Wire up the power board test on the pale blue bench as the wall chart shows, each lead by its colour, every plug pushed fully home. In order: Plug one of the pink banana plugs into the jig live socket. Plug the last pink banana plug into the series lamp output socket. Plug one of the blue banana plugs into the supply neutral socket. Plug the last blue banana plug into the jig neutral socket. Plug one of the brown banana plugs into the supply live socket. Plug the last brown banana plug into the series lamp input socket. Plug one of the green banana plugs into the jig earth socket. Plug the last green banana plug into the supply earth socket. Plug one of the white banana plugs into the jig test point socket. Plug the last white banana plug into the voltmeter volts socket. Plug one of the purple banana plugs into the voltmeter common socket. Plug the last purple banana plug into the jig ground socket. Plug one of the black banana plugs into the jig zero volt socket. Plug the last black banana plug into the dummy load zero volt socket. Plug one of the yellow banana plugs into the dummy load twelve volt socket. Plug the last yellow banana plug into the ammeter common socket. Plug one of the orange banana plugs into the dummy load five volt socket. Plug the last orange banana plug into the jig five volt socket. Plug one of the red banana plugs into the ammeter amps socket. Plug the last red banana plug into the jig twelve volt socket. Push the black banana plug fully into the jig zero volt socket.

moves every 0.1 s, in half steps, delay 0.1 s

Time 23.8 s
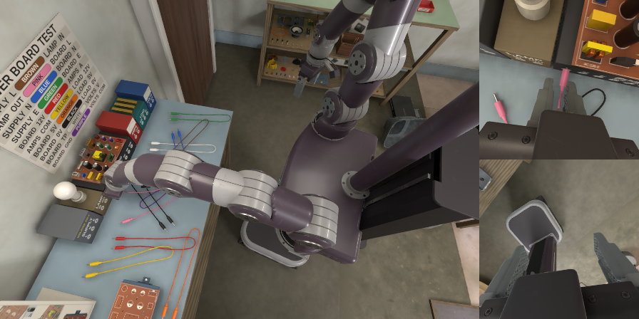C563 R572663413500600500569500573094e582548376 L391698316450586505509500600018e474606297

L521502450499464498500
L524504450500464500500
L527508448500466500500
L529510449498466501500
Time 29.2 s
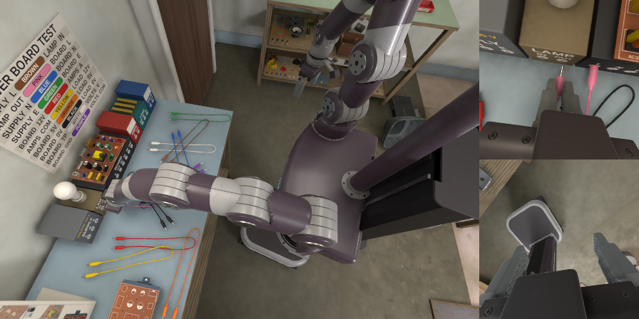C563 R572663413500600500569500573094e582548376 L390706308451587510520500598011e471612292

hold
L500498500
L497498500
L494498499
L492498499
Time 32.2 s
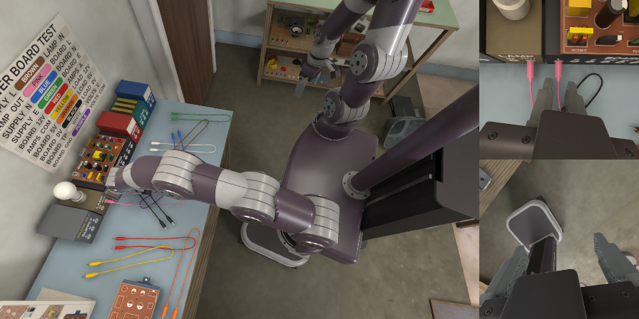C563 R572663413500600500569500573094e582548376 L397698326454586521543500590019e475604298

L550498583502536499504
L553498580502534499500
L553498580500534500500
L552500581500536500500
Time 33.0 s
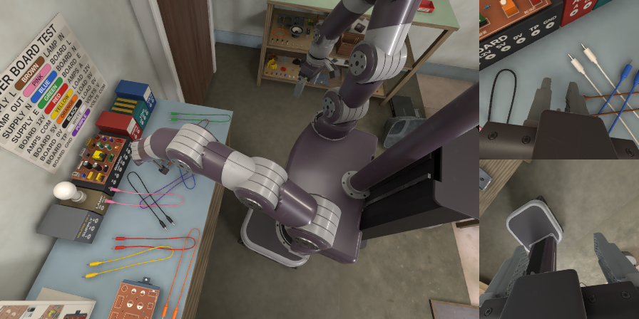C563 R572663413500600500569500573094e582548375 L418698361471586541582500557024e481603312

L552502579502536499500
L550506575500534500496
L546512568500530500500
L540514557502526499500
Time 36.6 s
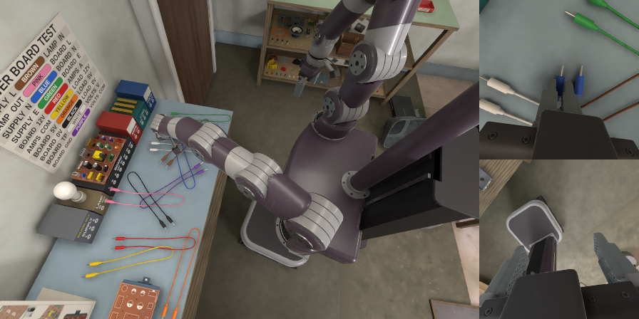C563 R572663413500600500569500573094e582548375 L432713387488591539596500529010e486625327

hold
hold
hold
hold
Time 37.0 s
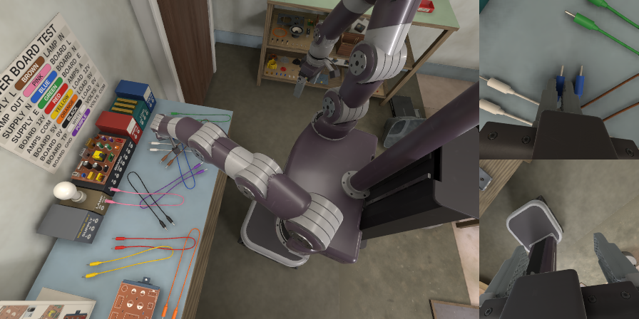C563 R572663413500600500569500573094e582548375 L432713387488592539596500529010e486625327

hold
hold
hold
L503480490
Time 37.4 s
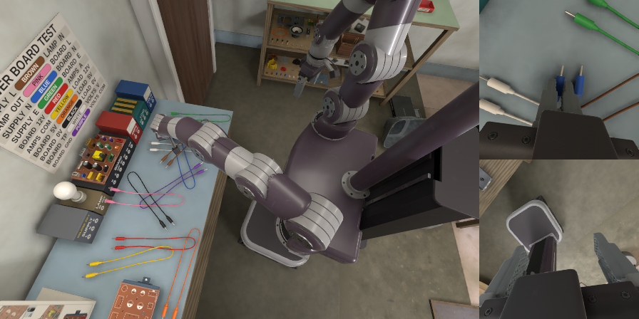C563 R572663413500600500569500573094e582548375 L432713387488592539596500529010e486625327

L506460482
L506436472501494502500
L507420461500488500500
L510408454502482499500
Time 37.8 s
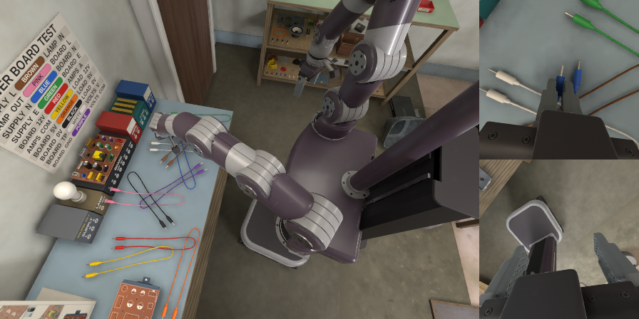C563 R572663413500600500569500573094e582548376 L433703383486591539595501532010e487608324

L510406449502478499500
L507406441500476500500
L502410435500476500500
L492424422502474499500
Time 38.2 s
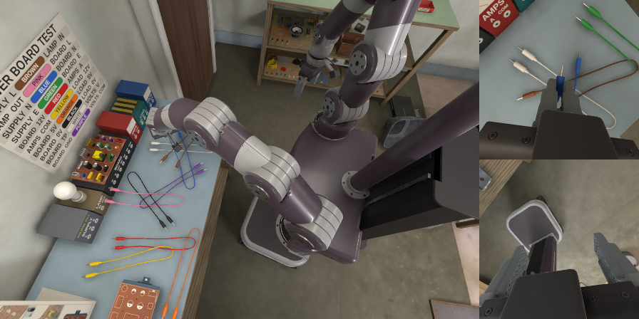C563 R572663413500600500569500573094e582548376 L434680369478590538587501549010e492586316

L483440411502472499500
L476456402501470502500
L472468397501470502500
L467478394501472502500
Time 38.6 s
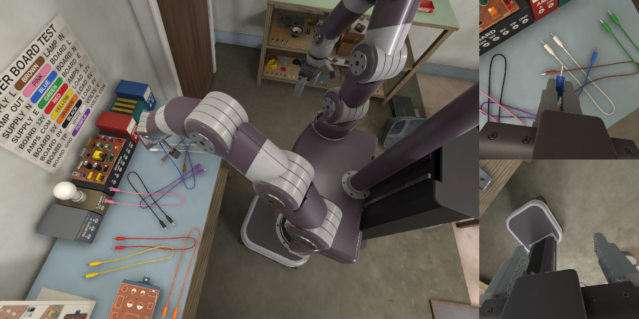C563 R572663413500600500569500573094e582548376 L430671352471589535576500565010e495575304

L464488393500474500500
L462494395498474501500
L462500395500474503500
L460504394500474503500
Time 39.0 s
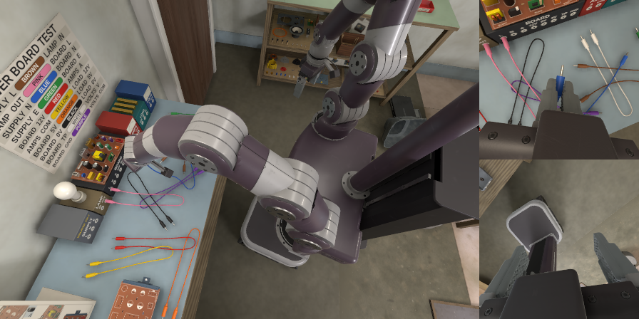C563 R572663413500600500569500573094e582548376 L422669329464589529562500578010e493573294

L457508394501474502500
L455514398501476502500
L454520401501474504500
L453530405499474506500
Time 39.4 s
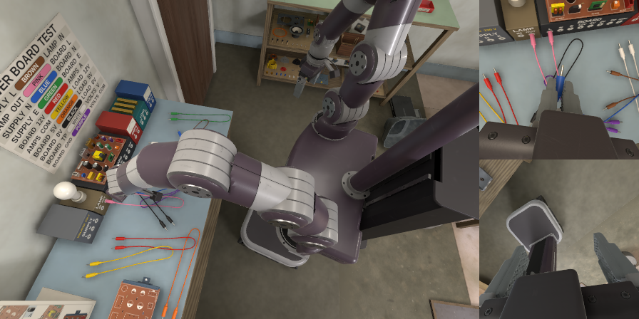C563 R572663413500600500569500573094e582548376 L412672307458588523546499589010e488576284

L450540412500476503500
L446554425500478503500
L443568441500480503500
L442578456500482503500
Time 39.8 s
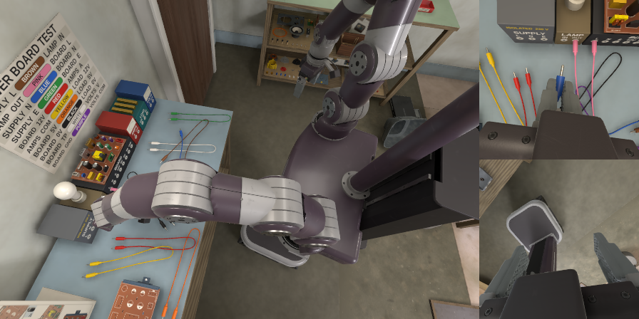C563 R572663412500600500569500573094e582548376 L401682289454587516531499595010e479588278

L445584467500486503500
L451578477498488504500
L458570485498492504500
L468552495500496503500
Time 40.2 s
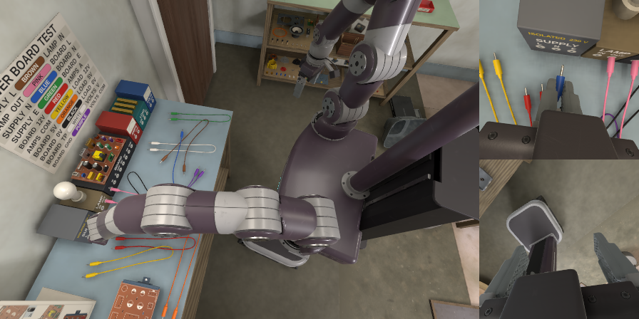C563 R572663412500600500569500573094e582548375 L388702282452587510521500598010e470608276

L480534501
L491514502
L498502501
hold
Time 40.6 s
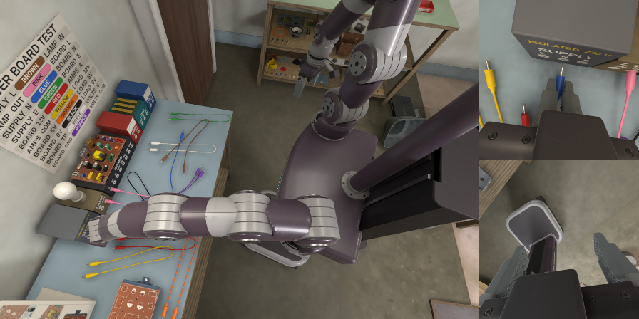C563 R572663412500600500569500573094e582548375 L385707282451587510520500598010e469614276

hold
hold
L499498498
L494498499
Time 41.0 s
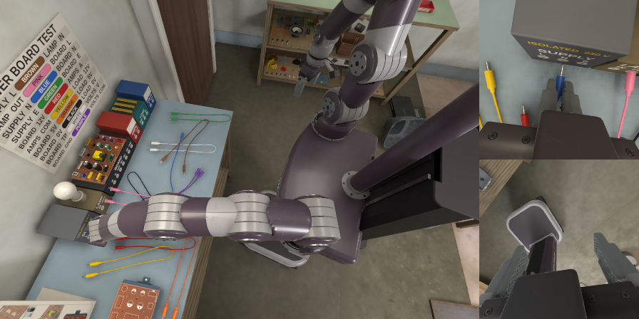C563 R572663412500600500569500573094e582548375 L385707282451587510520500598010e469615276

L493498501
L491498502
L491498502
L491498502
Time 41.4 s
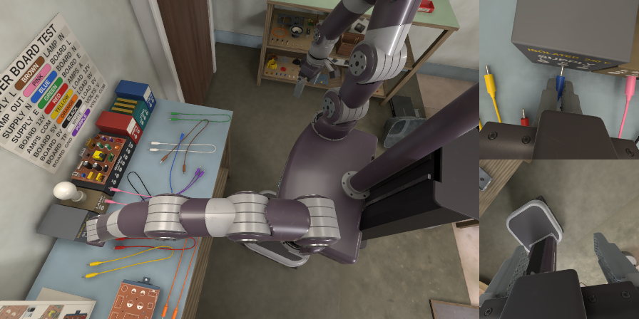C563 R572663412500600500569500573094e582548375 L383707282451587510520500598010e468617277

L490496503
L490496503
L487496503
L487496503
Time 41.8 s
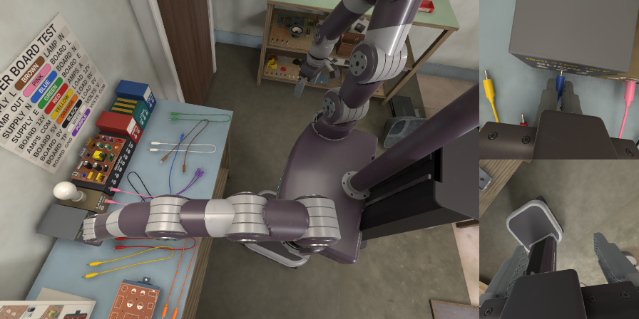C563 R572663412500600500569500573094e582548376 L381707283452587510520500598010e468620277

L486498501
L482498504
L482498504
L488498502
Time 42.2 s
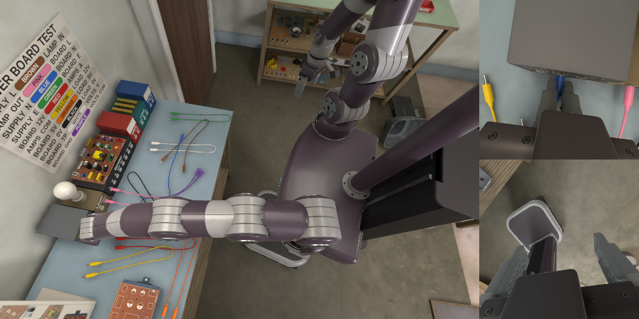C563 R572663412500600500569500573094e582548376 L380707283453587510520500598010e468624277

R498498501500502500500 L494496499
L497496500
R500500500 L497496500501500504500
R502500499
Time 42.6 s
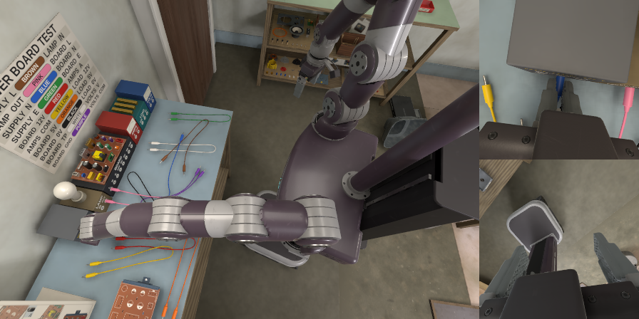C563 R572663413500600500569500572094e582548376 L380707283452587510520500598010e468622277

hold
hold
L500498500500500503514
L502496499500500503508
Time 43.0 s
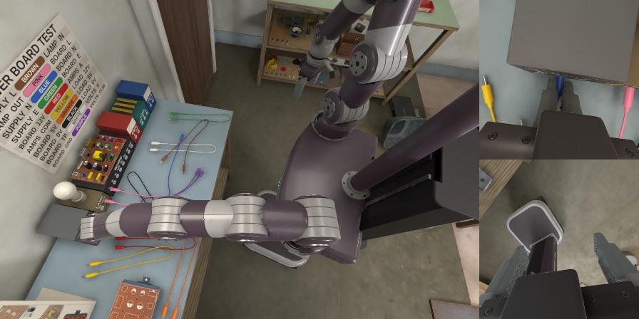C563 R572663412500600500569500572094e582548376 L380707283451587510520500598014e468622277

L506482498
L516468500500502500500
L531458519500510500500
L541460542500520500500
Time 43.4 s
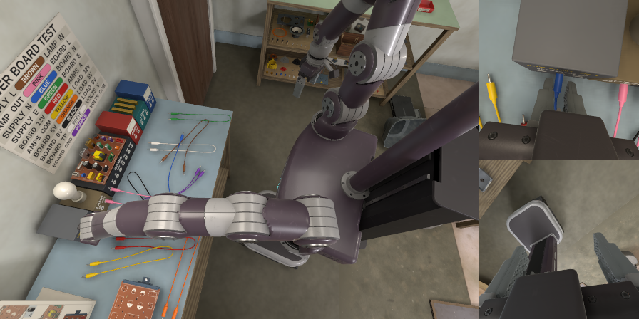C563 R572663412500600500569500572094e582548375 L382701285451586511523500597018e469613277

L544476562502528499500
L545492576502532499500
Re500502500 L546498581500536500504e507474528
L546498581500536500500
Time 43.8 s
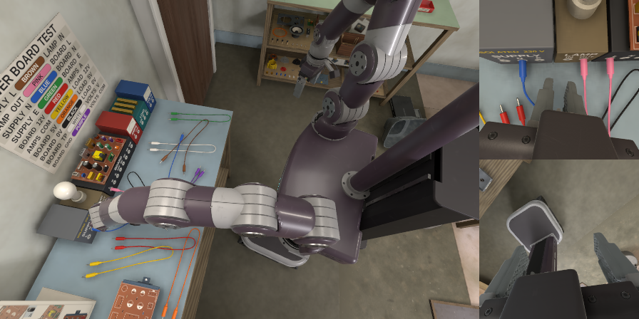C563 R572663413500600500569500572094e582548375 L393698302455586523547501588022e472604283

L545498579502536499500
L546498581502536499500
L549500581502536499500
L548498580502536499500
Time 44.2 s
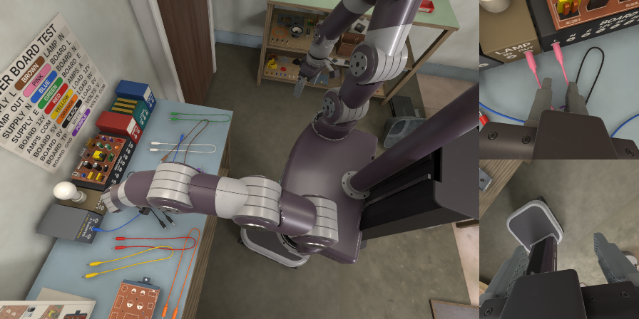C563 R572663413500600500569500572094e582548375 L402699318462586533567500575022e474602289

L547498578500536500503
L547500578500536500500
L547498578502536499496
L548498577502536499500
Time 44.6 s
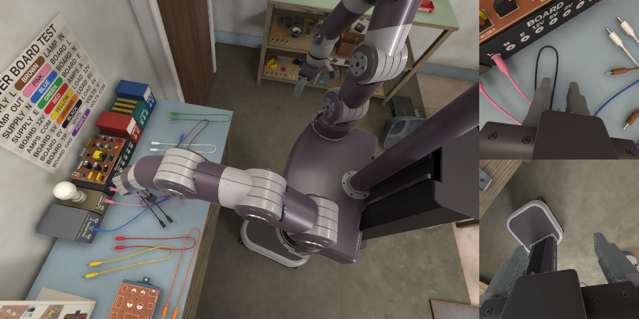C563 R572663413500600500569500572094e582548375 L413699337474587543586500551021e477601297

L548498577502534499500
L548498577502534499500
L547498575500536500500
L546498574501536502500
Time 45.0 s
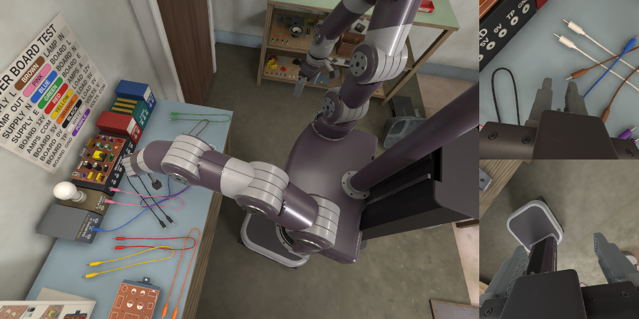C563 R572663413500600500569500572094e582548375 L423699354487587548596500526021e479603305

L547498575503536500504
L547498575502534499500
L547502572500534500497
L548508570500534500500
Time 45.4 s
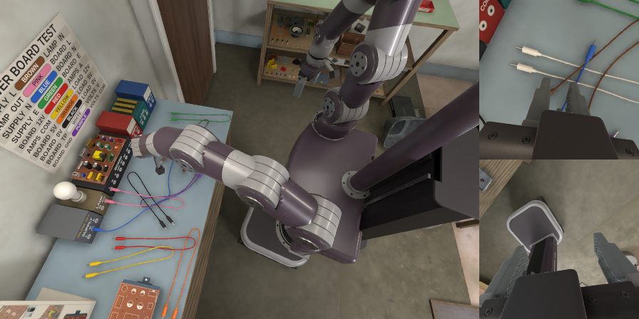C563 R572663413500600500569500572094e582548375 L432699369498587550600500503022e481607313

L544512565502532499500
L538514557503526500500
L528512542503520500500
L517508525502512499500
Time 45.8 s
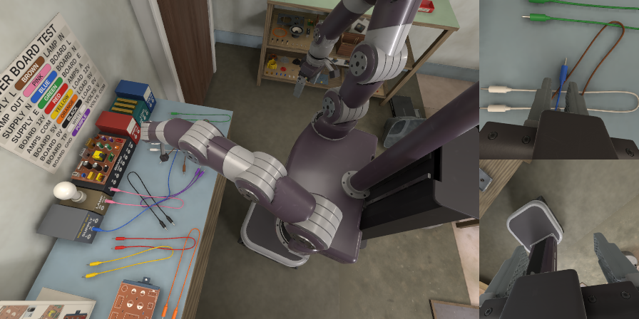C563 R572663413500600500569500572094e582548375 L440702382509587549598500482023e483615320

L510504510500506500500
hold
L500498497
hold
L502502499
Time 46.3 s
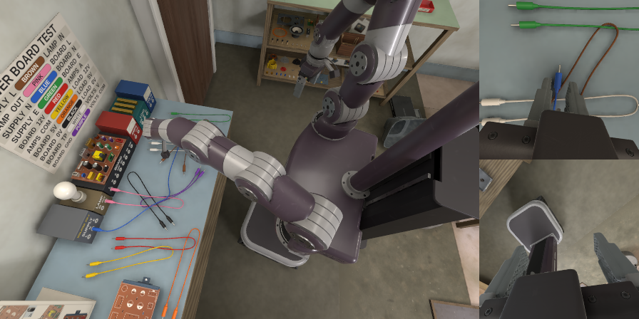C563 R572663413500600500569500572094e582548375 L441703384510587549598500480023e484616321

L502516503496496501500
L505532509490494503500
L505542509491494502500
L502544503496496501500
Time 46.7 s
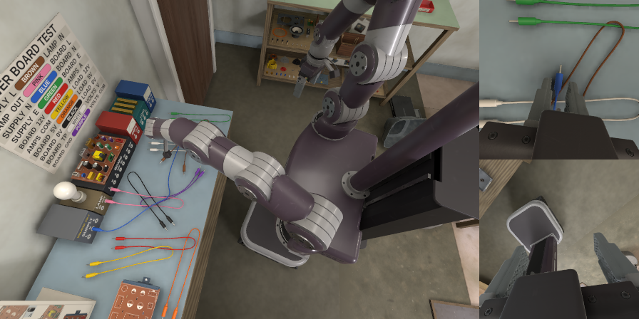C563 R572663413500600500569500572094e582548375 L442708385508589545598500483023e485622324

L500530500
L502514499
L503504498500500500500
hold
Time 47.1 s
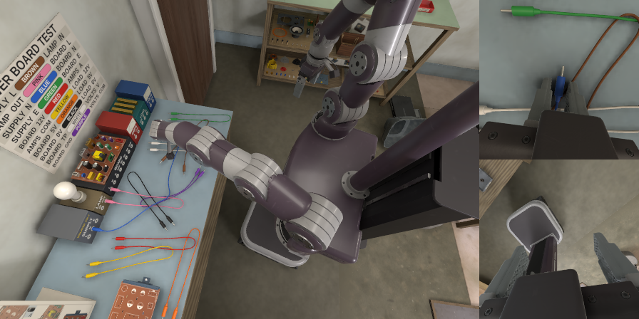C563 R572663413500600500569500572094e582548375 L442714386507590544599500484023e485626324

hold
L500498497500500500477
hold
hold
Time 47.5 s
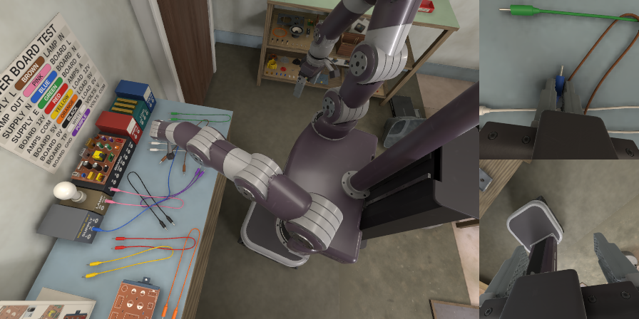C563 R572663413500600500569500572094e582548375 L442714386507590543599500484010e485627324

hold
L502496499
L502492499
L502490499
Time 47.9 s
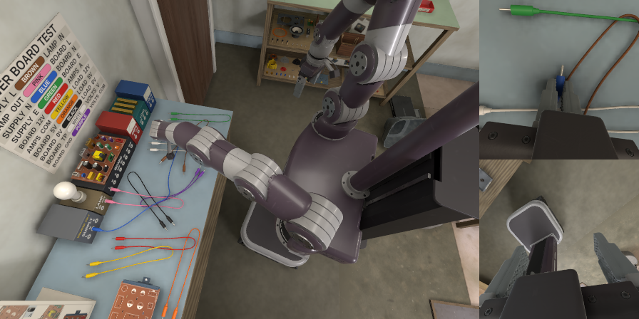C563 R572663413500600500569500572094e582548375 L442714386507590543599500484010e485626324

L502492499
hold
hold
L500498497
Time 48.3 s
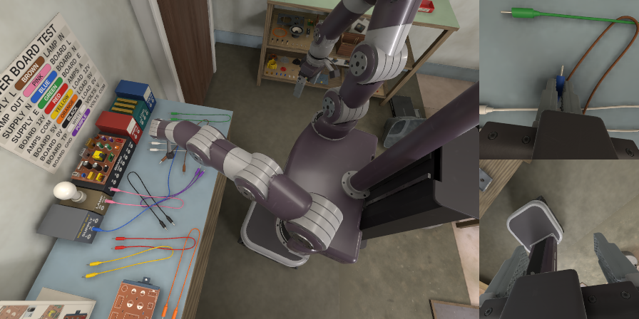C563 R572663413500600500569500572094e582548375 L442713386507590543599500484010e485626324

hold
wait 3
L502498496
hold
L500498497
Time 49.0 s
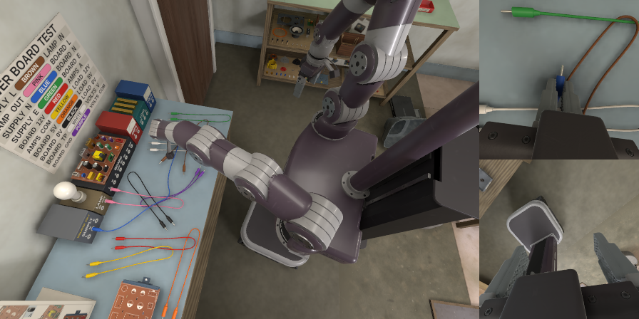C563 R572663413500600500569500572094e582548375 L442713386507590543599500484010e485625324

hold
hold
L501480492
L500460484500498500500
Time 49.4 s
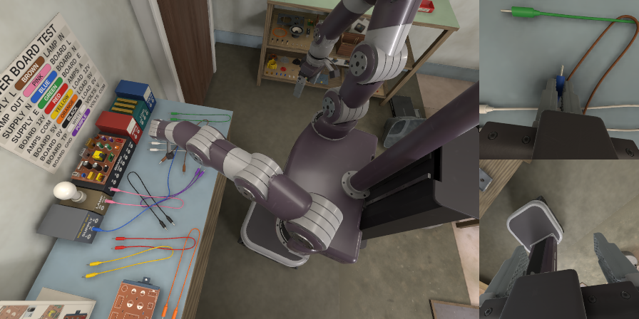C563 R572663413500600500569500572094e582548375 L441710385507590544599500484010e484624324

L501440476500492500500
L501424469500484500500
L503414465500474500500
L505414465502468499500
